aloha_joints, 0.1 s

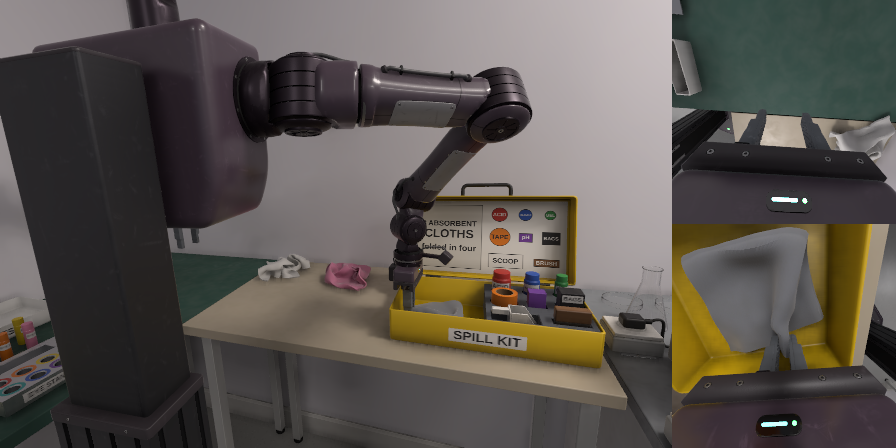R joints 80 72 -118 107 -54 -13 39, 358 -356 44, 0 0 -100, -99 15 0, 13. L joints 104 64 -118 110 -73 0 39, 430 308 182, 0 0 -100, 100 -10 0, 50. Torso joints 821. Base. Camera -461 -422 450, 94 27 -22, 27 -96 -5
[1.818, 1.112, -2.063, 1.923, -1.277, 0.005, 0.687, 0.45, 1.400, 1.263, -2.067, 1.868, -0.944, -0.236, 0.689, 0.11, 0.821, 0.000, 0.000, 0.000]

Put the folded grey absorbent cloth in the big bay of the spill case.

[1.818, 1.111, -2.063, 1.923, -1.276, 0.005, 0.687, 0.45, 1.410, 1.269, -2.060, 1.878, -0.961, -0.233, 0.694, 0.08, 0.821, 0.000, 0.000, 0.000]
